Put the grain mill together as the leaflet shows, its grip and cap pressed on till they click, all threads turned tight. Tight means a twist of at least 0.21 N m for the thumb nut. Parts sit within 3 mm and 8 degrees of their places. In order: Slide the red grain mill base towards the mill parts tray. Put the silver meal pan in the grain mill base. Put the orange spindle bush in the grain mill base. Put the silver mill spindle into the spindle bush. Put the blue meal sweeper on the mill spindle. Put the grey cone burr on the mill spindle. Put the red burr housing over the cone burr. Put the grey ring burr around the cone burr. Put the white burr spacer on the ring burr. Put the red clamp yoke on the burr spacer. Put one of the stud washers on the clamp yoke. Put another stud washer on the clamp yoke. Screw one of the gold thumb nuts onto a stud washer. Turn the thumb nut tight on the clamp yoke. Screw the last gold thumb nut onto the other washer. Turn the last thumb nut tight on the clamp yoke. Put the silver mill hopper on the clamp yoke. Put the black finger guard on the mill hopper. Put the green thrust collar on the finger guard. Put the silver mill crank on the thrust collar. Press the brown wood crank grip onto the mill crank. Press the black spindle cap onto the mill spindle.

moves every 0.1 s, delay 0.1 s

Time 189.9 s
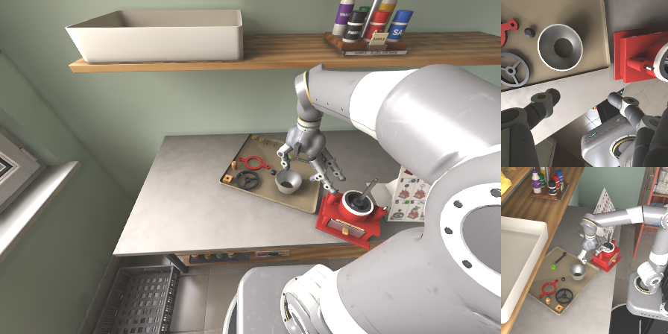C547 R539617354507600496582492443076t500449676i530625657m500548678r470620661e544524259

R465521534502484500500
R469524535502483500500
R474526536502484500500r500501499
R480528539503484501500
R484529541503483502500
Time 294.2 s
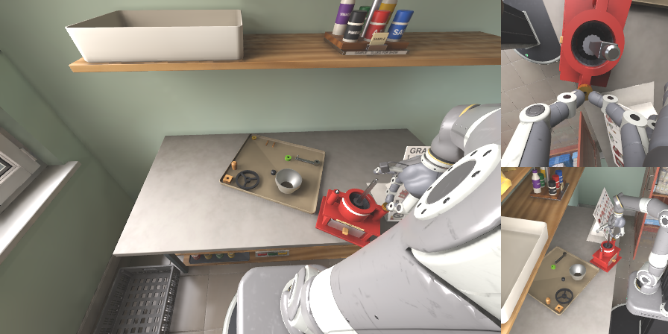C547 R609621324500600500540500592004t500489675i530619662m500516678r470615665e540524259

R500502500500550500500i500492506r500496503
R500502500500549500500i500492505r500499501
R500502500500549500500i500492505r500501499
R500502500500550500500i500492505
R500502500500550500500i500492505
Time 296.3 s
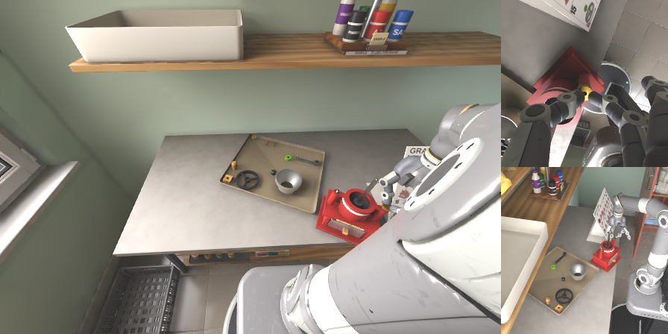C547 R608621324500600500525500403004t500488676i530595677m500516678r470600675e539524260

R501504501500548500500
R501504501500545500500
R499504501500535500500
R498504502500523500500
R498504502500511501500
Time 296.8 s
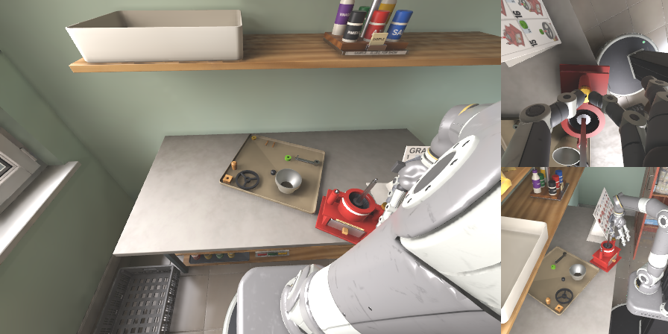C547 R609621324501600500452500412004t500488675i530595677m500516678r470600675e539524261

hold
hold
R500500501500500500500
hold
hold
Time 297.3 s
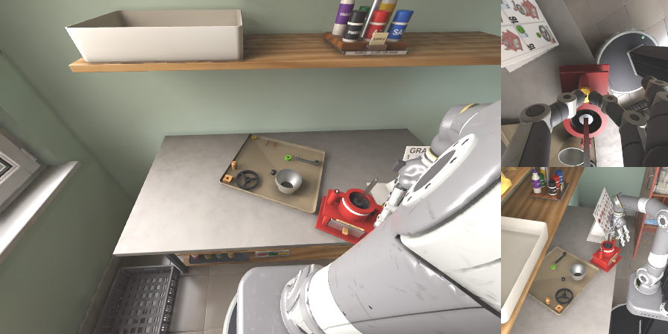C547 R609621324500600499450499414004t500489675i530595677m500516678r470600675e539524261

hold
R500500500500500500500
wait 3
Rm500466482r500499500
Rt500514492i500508496m500474487r500506497
Rt500502497i500520488m500489495r500515491
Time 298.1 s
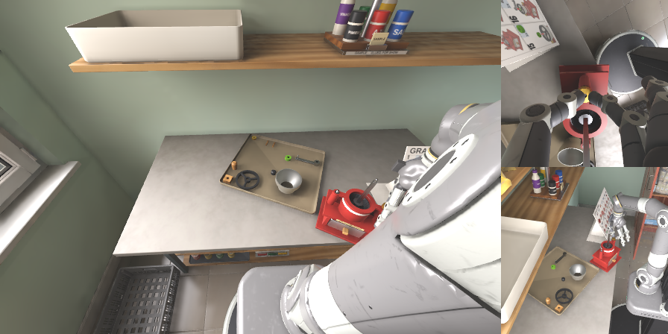C547 R609621324500600499450499413004t500488675i530595677m500516678r470599675e539524261

Rt500493500i500521487m500500499r500516490
Rt500492501i500516489m500502500r500519485
Rt500491501i500513490
Rt500495501i500510493
Rt500498500
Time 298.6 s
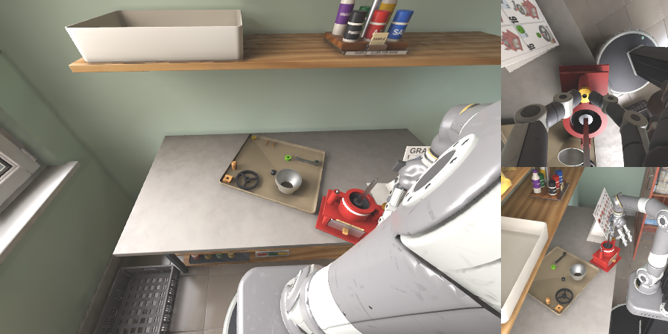C547 R609621324500600499450499414012t500482676i530618662m500517678r470621660e539524261

hold
Ri500501499
hold
R500499500
R499492501501502500500
R498484502t500499500m500501500
R497473501501499500500
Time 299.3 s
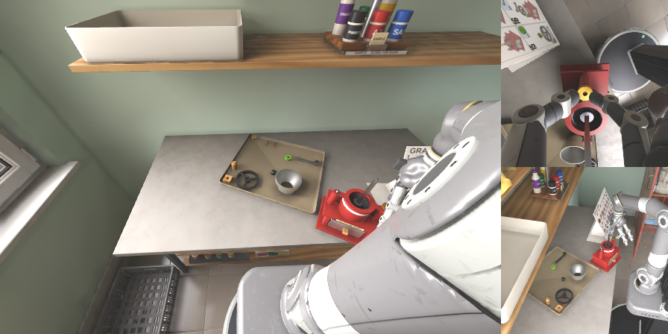C547 R609619324500600500448500415014t500480676i530624657m500517678r470624657e538524260

R497464503501496500500m500501500
R492458507502491500500
R485458512503487499500
R478467518503484498500
R472478523503483498500
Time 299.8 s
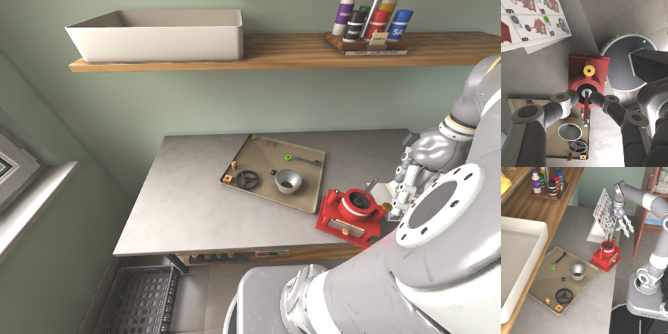C547 R604598328502600504462505408016t500479676i530625657m500518678r470624657e534524255

R468489527502483498500
R466497529503483498500
R465505531503483497500
R464510532503483497500
R465514532503484497500
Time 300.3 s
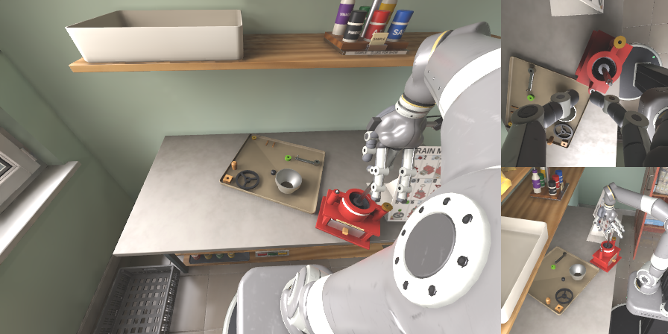C547 R585595345505599510495510401016t500479676i530624657m500518678r470624657e533525252

R466517532503485497500
R466520532502485497500
R467521533502485496500
R469523533502486496500
R469524532502486496500
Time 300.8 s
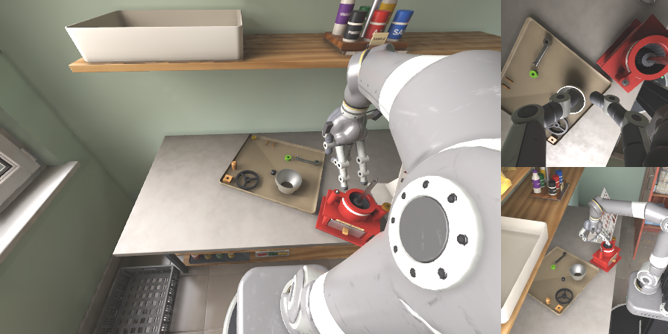C547 R566606363508599515525512404016t500479676i530624657m500518678r470624657e534524257

R470525532502486496500
R471526533502487496500
R472526534501488496500
R473526534501488496500
R473527534501488496500
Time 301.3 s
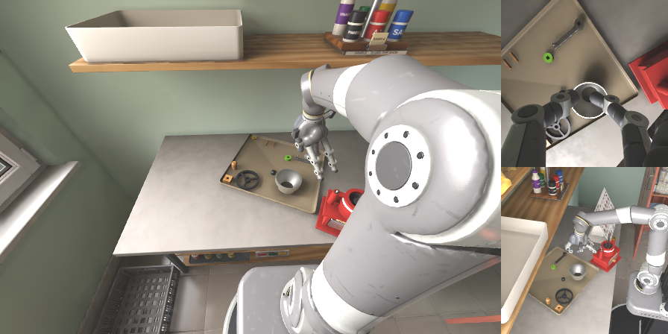C547 R550620381512598518550510414016t500479676i530624657m500518678r470624657e537524272

R474526535501488496500
R475526536501489496500
R476526537501489496500
R477525538501490496500
R477525538501491496500
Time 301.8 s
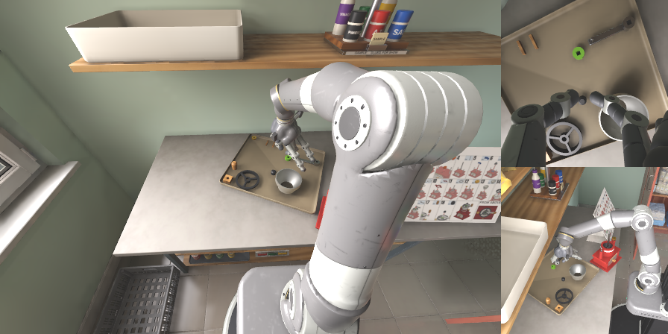C547 R536634401515596522568506427016t500479676i530624657m500518678r470624657e539529294

R478524539501491496500
R479521541501492497500
R480519543501493497500
R480517544501495497500
R480514545501497498500
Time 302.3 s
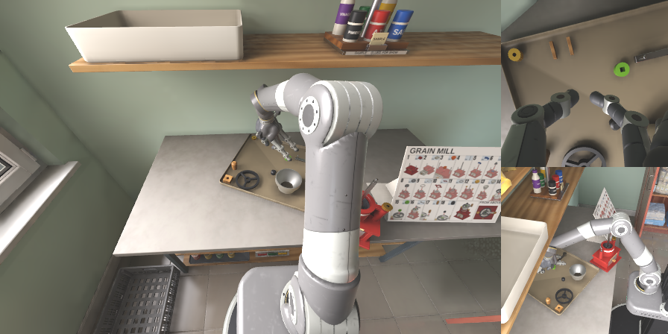C547 R523646424518595524579500439016t500479676i530624657m500518678r470624657e535541317

R481511546e491535538
R481509546501499500500
R480506545
R479504540
R481503534
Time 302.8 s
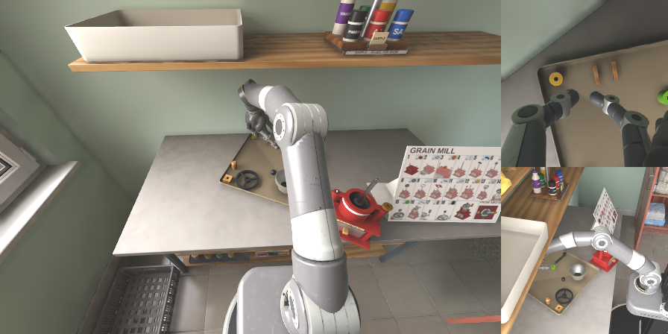C547 R511650449519595524580499441016t500479676i530624657m500518678r470624657e527561338

R485502526
R489501519
R494501510
hold
hold
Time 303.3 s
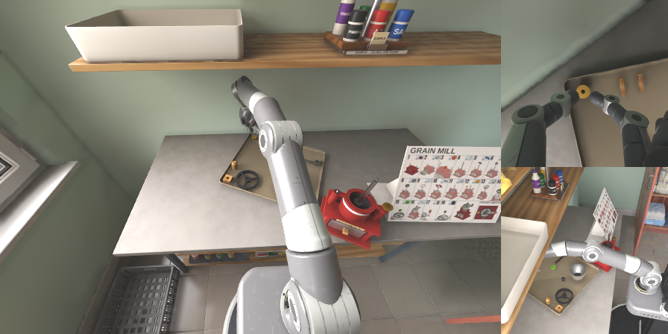C547 R505652459519595524580500441016t500479676i530624657m500518678r470624657e520579347

R500499500
hold
R500501500
R501505500500501500500
R502510501
R501513501
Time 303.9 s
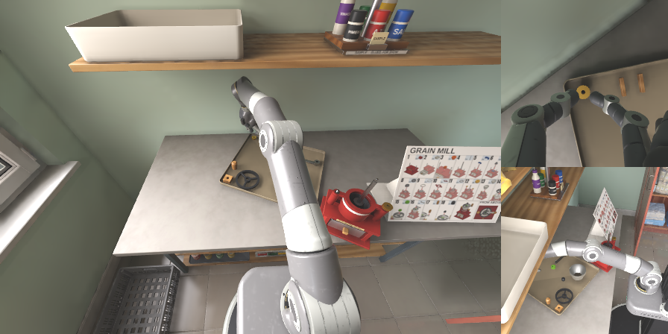C547 R505652459519595525580500440016t500479676i530624657m500518678r470624657e520579348

R500513501
R500510500
R500508500
hold
hold
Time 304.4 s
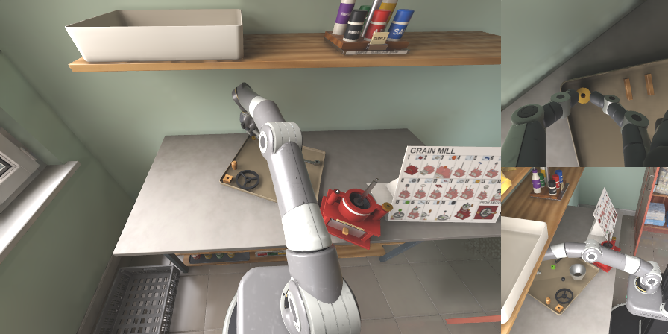C547 R505659460519595525580500440016t500479676i530624657m500518678r470624657e520581349

hold
Rt500504500m500496500
Rm500495500
Rt500504500
Rt500504500m500495500
Rt500504500m500495500
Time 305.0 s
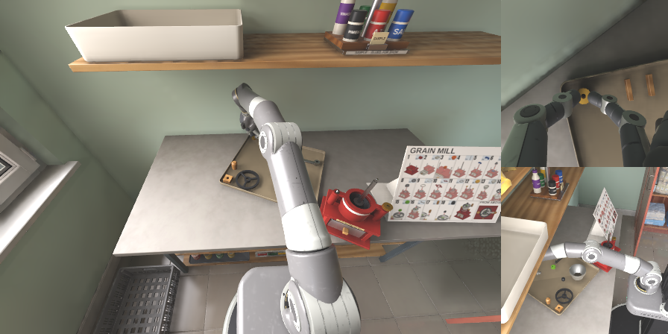C547 R505659460519595525580500440009t500482676i530624657m500515678r470624657e520581349

Rt500504500m500495500
Rt500504500m500494500
Rt500504498i500499501m500493497r500500501
Rt500512494i500495505m500481490r500497503
Rt500520490i500493506m500469482r500493506
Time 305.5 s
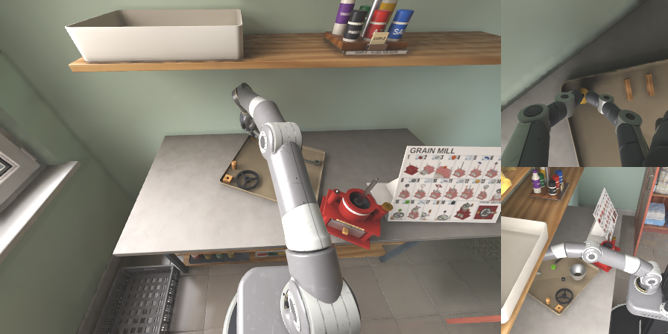C547 R505658460519595525580500440004t500485676i530624657m500511679r470625657e520580349

R500500500t500523489i500493506m500466480r500493506
R501494499500499500500t500518492i500492506m500473486r500492506
R501487496500497500500t500512495i500492506m500481491r500492506
R500482486499494500500t500510495i500492506m500484492r500492506
R499483475498491499500i500492505r500492505
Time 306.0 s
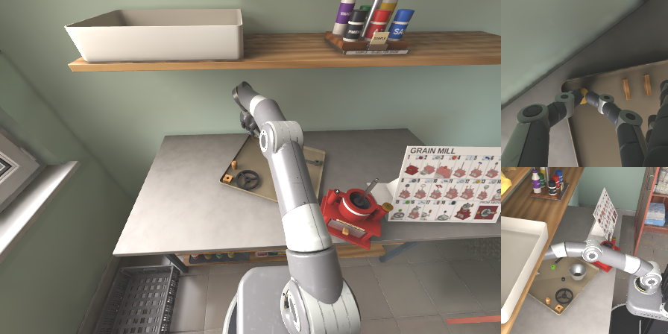C547 R505656459518595525581500442004t500484676i530614665m500511679r470615665e520578347

R501485465498488498500t500512495i500492505m500482491r500492505e515455474
R504487458498488498500t500515493i500493504m500478488r500492505e519453469
R510488455498488498500t500517492i500493504m500474486r500492505
R514490453498488499500t500520491m500471484r500492504
R518490453497488499500t500522490i500495502m500468482
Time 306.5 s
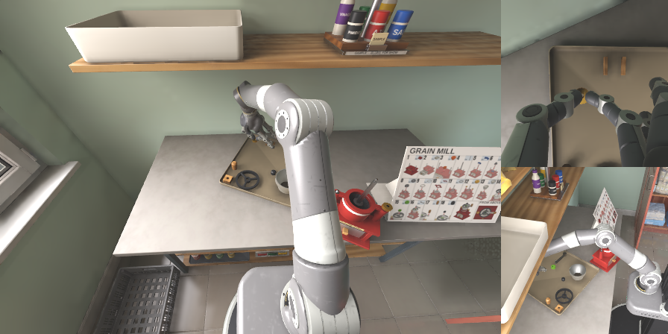C547 R507649440516595527592496461004t500484676i530603673m500511678r470603672e528555332

R521488454497488499500t500523489m500467480r500496502
R522488456497488499500i500497501r500496501
R524488457497488499500i500496502r500497501
R527487458497488500500
R528486459497488500500
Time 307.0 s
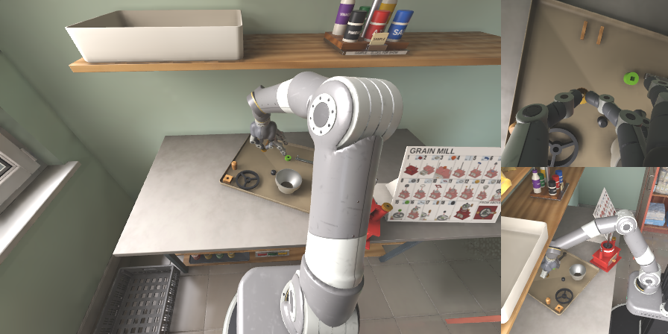C547 R518642414511596527598493484004t500484676i530597675m500511678r470595676e538536309

R529485460497488500500
R529485461497487500500
R530484462497487500500
R531483463498487501500
R531483464498487501500
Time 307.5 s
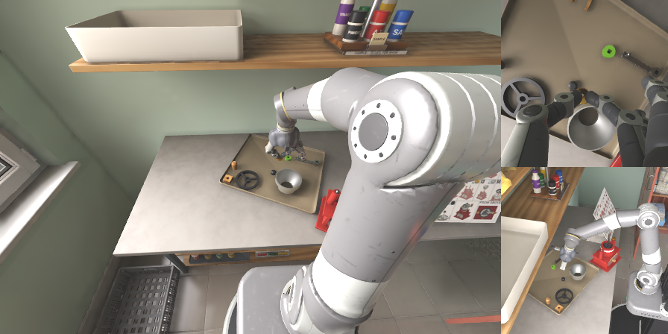C547 R534634392505596526599492508004t500484676i530594677m500511678r470595676e540527284

R532482464498487501500
R532481465497486501500
R533480466498486501500
R533480466498485501500
R533480466498484501500
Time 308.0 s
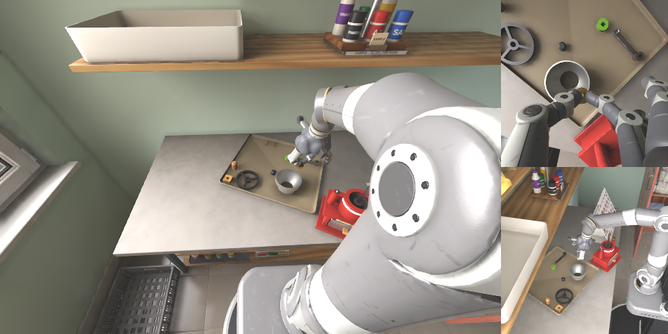C547 R551624371497597524594495534004t500484676i530594677m500511678r470595676e534524264

R531480467498484502500
R530479468498483502500
R528480471499482502500
R525482473499483503500
R521485477499483503500
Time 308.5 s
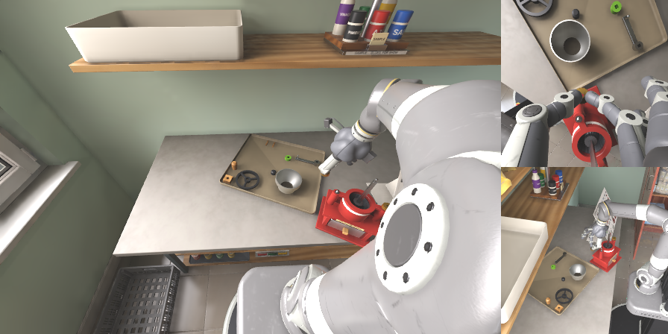C547 R568613353487597521578497563004t500484676i530594677m500511678r470595676e531524254

R517487480500483503500
R513492483500483503500
R508498487500483503500
R504507492500485502500
R502514496500489502500
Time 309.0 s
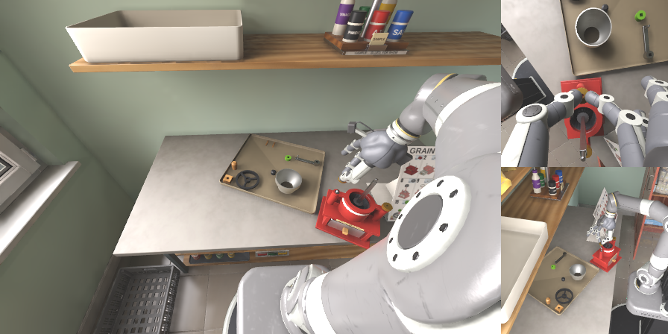C547 R575608342475596516553500585004t500484676i530594677m500511678r470595676e533524254

R501518498500494501500
R500519500
R500512500t500521490m500470483
R500504500500500500500r500499501
R500500500t500519491i500499500m500473485
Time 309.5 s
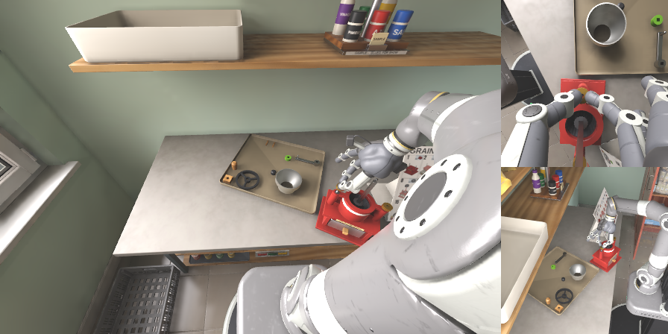C547 R576616341472595513544501590004t500484676i530594677m500511678r470595676e535524258

Rt500513494i500498501m500481490r500498501
Rt500511495i500499500m500484492
R500501501t500511496
R500504501i500501499r500501499
R499505501501500500500
R500505501
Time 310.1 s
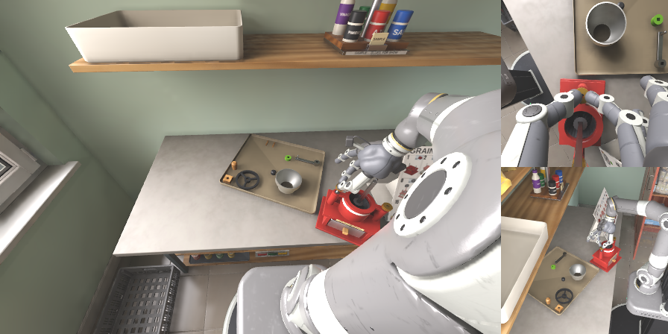C547 R576617341472595513544501590004t500484676i530593677m500511678r470593677e536524258

R500505500
R500505500
R500505500
R500505500
R500500500t500512495m500483492r500501500
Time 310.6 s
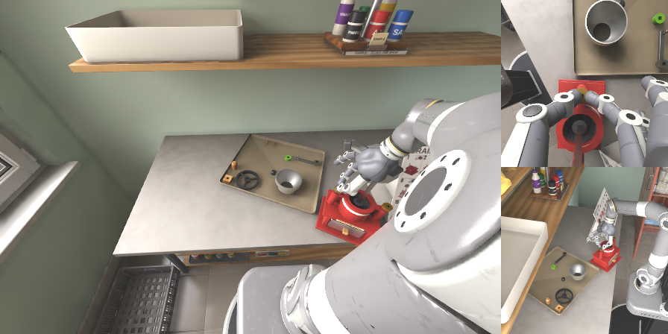C547 R576620341472595514544500590004t500484676i530594676m500511678r470594676e536524259

Rt500513494m500481490
hold
hold
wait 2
R500500500500503500500t500511495m500483492r500499500
R500500500500506500500m500484493
